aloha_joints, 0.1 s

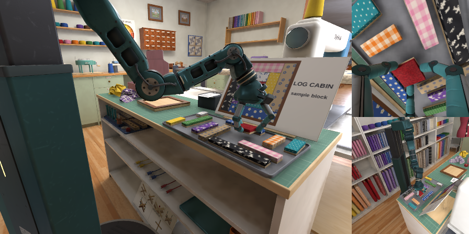R joints 61 25 91 -17 -80 -156, 292 -441 39, 0 0 -100, -5 100 0, 56, tips 0 -39 146, 27 16 144, -33 19 147. Torso joints 648. Base. Camera -315 -451 261, 87 39 -31, 41 -91 -1
[1.060, 0.430, 1.595, -0.295, -1.389, -2.719, 0.38, 0.000, -0.039, 0.146, 0.027, 0.016, 0.144, -0.033, 0.019, 0.147, 0.648, 0.000, 0.000, 0.000]

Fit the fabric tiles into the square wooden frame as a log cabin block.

[0.986, 0.418, 1.708, -0.334, -1.508, -2.690, 0.27, 0.000, -0.031, 0.144, 0.026, 0.015, 0.143, -0.024, 0.014, 0.144, 0.648, 0.000, 0.000, 0.000]
